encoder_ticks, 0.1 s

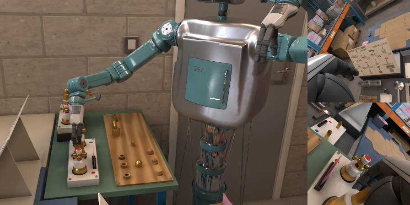R joints 31 43 -23 77 69 -62 -37, 522 -345 107, 0 0 -100, 77 64 0, 33, tips 15 22 124, 21 70 125, 5 71 125. L joints 101 65 -49 116 86 -108 46, 401 319 530, 0 0 -100, -100 0 0, 96, tips 15 12 123, 21 -106 124, 4 -106 125. Torso joints 405. Base. Camera 1289 598 696, -75 -56 -34, -61 79 3
2406,2536,1787,2926,2832,1342,1623,33,15,22,124,21,70,125,5,71,125,3201,2791,1492,3373,3023,819,2574,96,15,12,123,21,-106,124,4,-106,125,405,0,0,2048

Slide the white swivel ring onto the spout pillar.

2407,2536,1786,2924,2836,1340,1615,19,15,24,124,21,69,125,5,70,125,3201,2791,1492,3373,3022,819,2574,96,15,12,123,21,-106,124,4,-106,125,405,0,0,2048
